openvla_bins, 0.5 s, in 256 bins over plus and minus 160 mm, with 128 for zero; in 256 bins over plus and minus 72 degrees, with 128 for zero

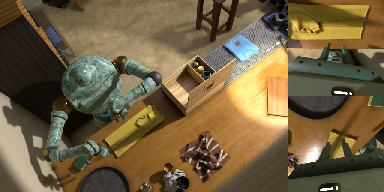R -249 363 1533, 25 35 90, -92 -21 34, 35. L -154 153 1600, 9 48 87, -91 40 -13, 35. Base. Camera 1650, -15 -43 -89

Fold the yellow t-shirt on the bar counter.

141 129 142 122 116 107 81 106 147 140 138 169 190 82 128 128 128
